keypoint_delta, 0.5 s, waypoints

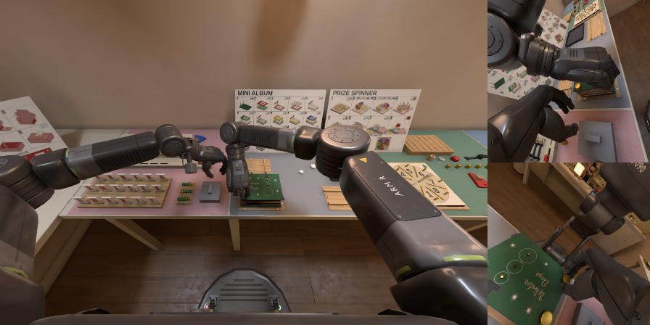R -1 524 318, 0 100 0, 14 0 -99, 13, tips 15 32 125, 24 60 126, 6 60 127, -10 40 66, -22 39 59. L -101 488 378, 0 100 0, -87 0 -50, 28, tips 15 -25 125, 24 -68 125, 6 -68 126, -10 -40 66, -21 -39 59. Base. Head 0 47. Camera 603, 0 75 66, 100 0 0

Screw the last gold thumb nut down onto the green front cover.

R501501501518500480479500519t502520493i498493497m499492495r500500495l501501497 L500500501497500496504500501t500500500i500500500m500500500r500500500l500500500 B500500500
